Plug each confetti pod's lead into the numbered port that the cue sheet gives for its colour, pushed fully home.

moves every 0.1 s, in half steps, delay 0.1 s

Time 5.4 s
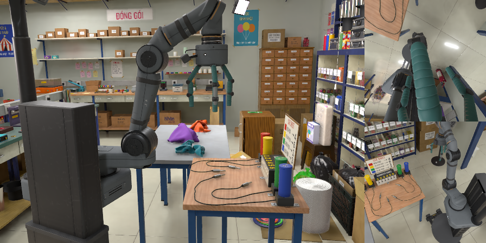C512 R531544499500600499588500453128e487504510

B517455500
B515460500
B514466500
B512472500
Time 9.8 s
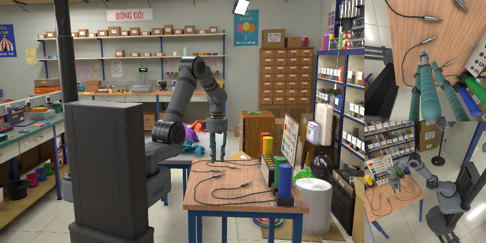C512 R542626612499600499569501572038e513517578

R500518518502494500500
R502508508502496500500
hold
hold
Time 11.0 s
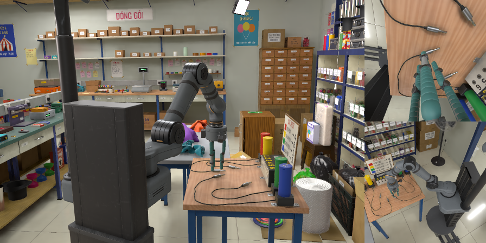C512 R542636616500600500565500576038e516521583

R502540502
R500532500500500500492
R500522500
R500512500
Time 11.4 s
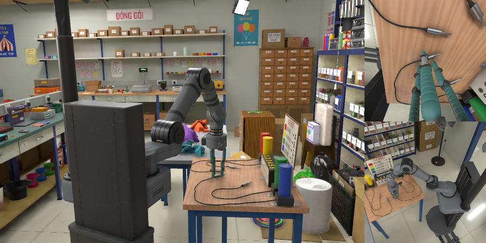C512 R543645617500600500566500575038e519526587

R500504500
hold
hold
R500500500500500500479
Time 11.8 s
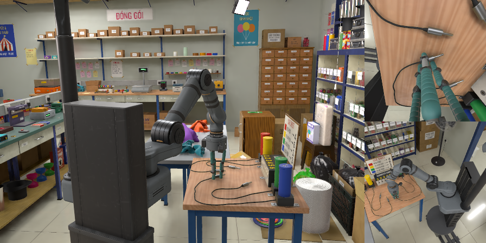C512 R543647617500600500566500575030e520527587

hold
hold
hold
hold
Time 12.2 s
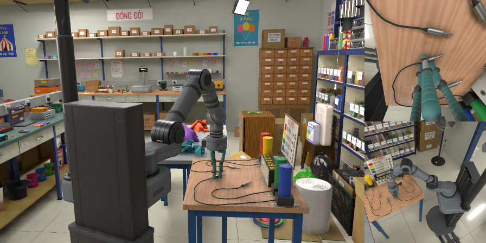C512 R543647617500600500566500575021e520527587

hold
hold
hold
hold
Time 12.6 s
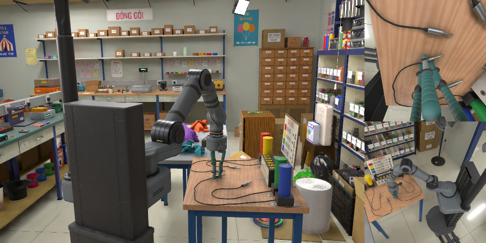C512 R543647617500600500566500575020e520527587

hold
R500490500
R504476500500502500500
R520462502500510500500
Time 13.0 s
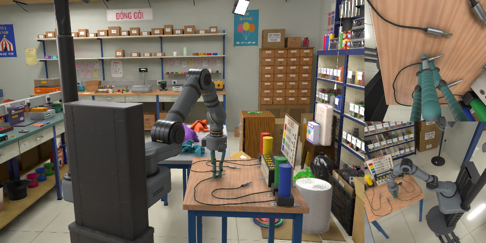C512 R543645617500600500566500575020e519527587

R538454505500520500500
R562464505500528500500
R580476507502534500500
R586488509502534500500
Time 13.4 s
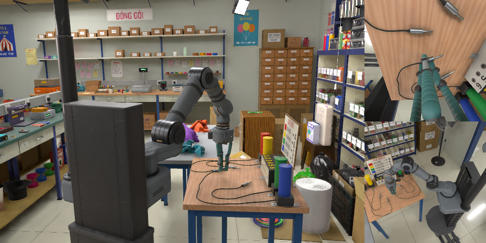C512 R553637618500600500578500563020e521525584

R588492507502534500500
R588496507502534500500
R590500507502534498500
R580506507502528498500
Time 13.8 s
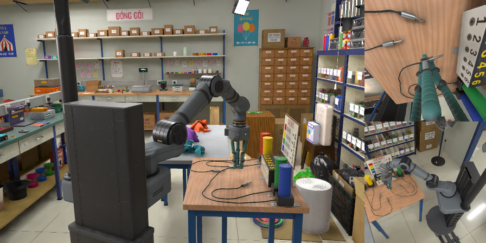C512 R572635619499600501592501540020e532534583

R566508505502522498500
R546508501502512498500
R526506500502504498500
R512502500
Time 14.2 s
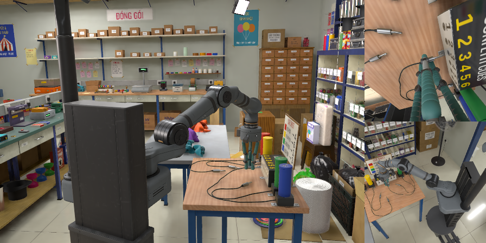C512 R585637619500600502596500527020e541546583

R504500502
hold
R500500500
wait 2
R504502498
R508504498
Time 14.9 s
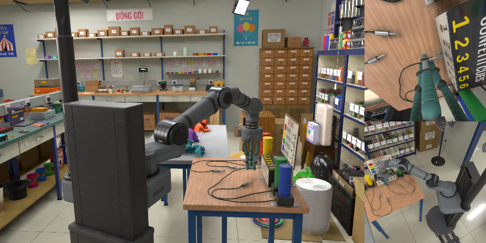C512 R586637619500600502596499527020e542546583

R512504498
R514502498
R518500498500500496500
R520500498498500492500
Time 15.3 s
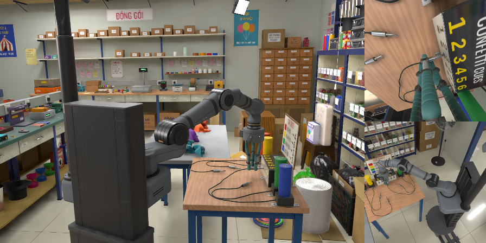C512 R588638619500600502596500527020e543548583

R522504496498500484500
R518504498498500478500
R528502492498500482500
R544500489498498490500
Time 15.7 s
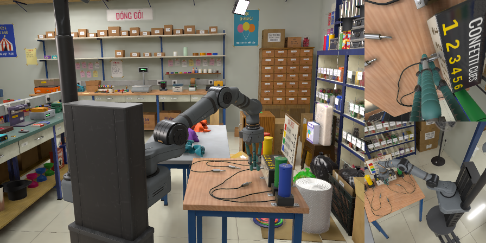C512 R590638619510600501596490527020e540545583

R558500485498498492500
R562502483500500490500
R562502483
R562504481500502486500
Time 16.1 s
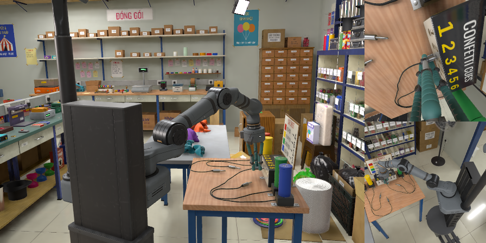C512 R594638618511599501595490528020e543548583

hold
R546504483498500488500
R534504489498502492500
R522504494498502496500
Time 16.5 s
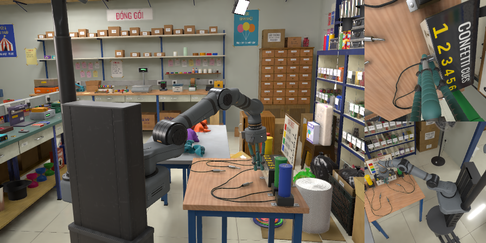C512 R595638618512599501595488528020e543548583

R514504498
R508504500500502498510
R508504500500502500504
R504504500500500500505
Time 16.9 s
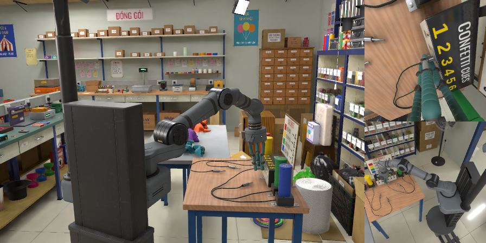C512 R596638618512599500595488527023e542547583

R498502500
R494500500
R494500500
hold
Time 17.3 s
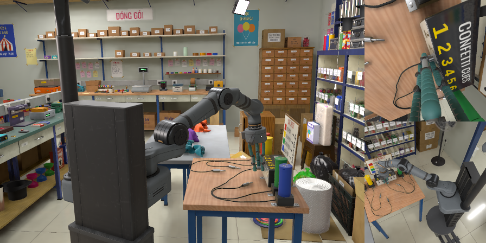C512 R595638618512599500595488528028e542547583

hold
hold
hold
hold
R496492500
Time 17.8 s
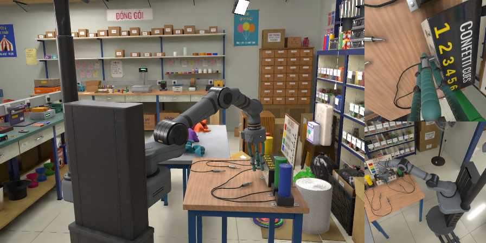C512 R595638618512599500595488528028e542546583

R490480500500500500510
R478464504
R462456509500500502500
R438468521500498504500
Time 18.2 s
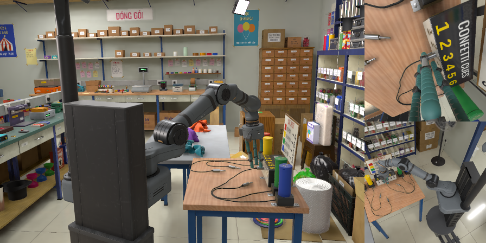C512 R591633619512599501595488528036e539542583

R420488529498498506500
R410500533498498506500
R410506533498498508500
R410506533500498508500
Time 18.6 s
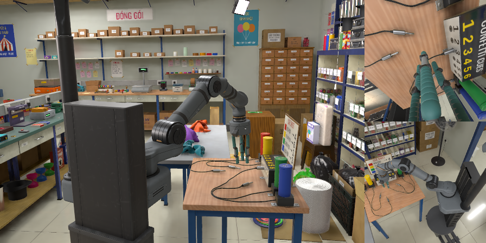C512 R574630625508600501595492529038e530534586

R411508535500498508500
R411510535498498508500
R414514533498496506500
R428518527500498506500
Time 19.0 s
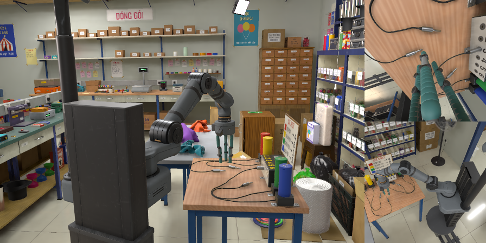C512 R552633634503600500595497531038e518531592

R444518521
R466514513500498504500
R480510508
R490506502
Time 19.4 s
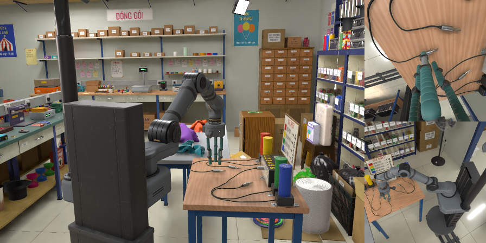C512 R543636637500600500595500532038e515531595

R496502500
hold
hold
hold
R502508500
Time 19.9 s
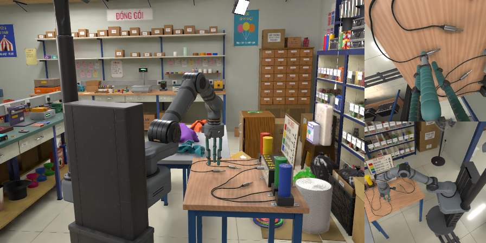C512 R542636637500600500595500532038e515531595

R502516500500502500500
R504530500
R504540500500502500500
R502540500
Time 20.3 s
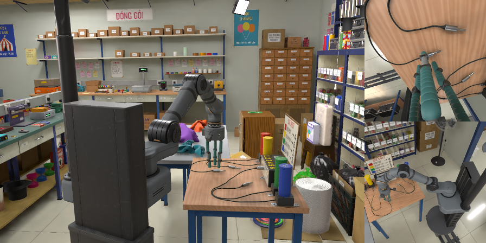C512 R543641637500600500595500531038e516533596

R500532502500502500492
R500522500
R500512500
R500506500
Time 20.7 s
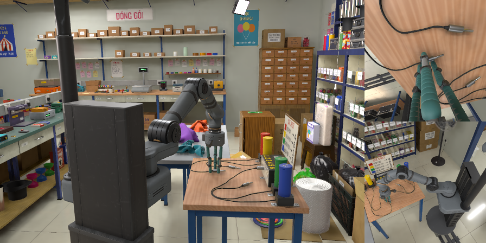C512 R543647637500600500595500530030e517537599

R500502500
hold
R500502500500498500479
hold
R500502500500500500500
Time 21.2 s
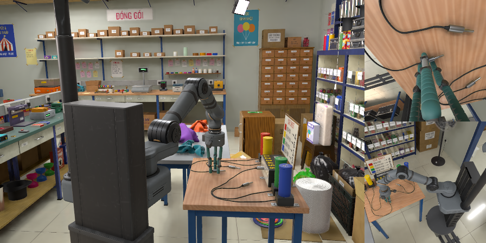C512 R543647637500600500595500531029e517537599

hold
hold
hold
R500500500
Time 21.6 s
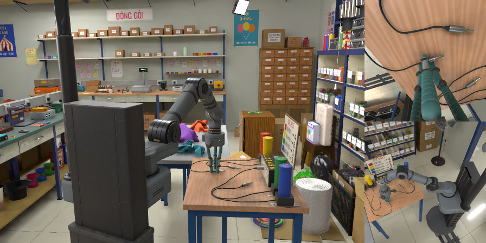C512 R543648637500600500595500531021e517537599

hold
hold
hold
R500490500
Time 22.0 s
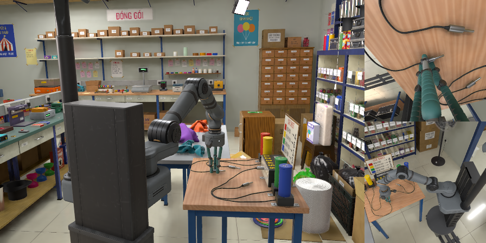C512 R543648637500600500595500531020e517537599

R500476500
R500452498
R506436494
R530440476
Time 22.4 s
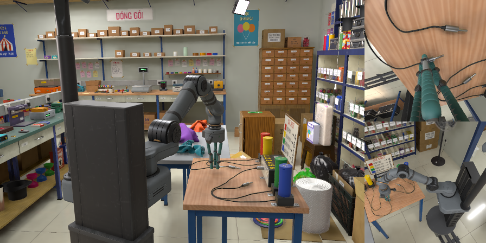C512 R544638637500600500595500531019e516532595

R559456457498502500500
R577476445
R579490441500502502500
R579498441
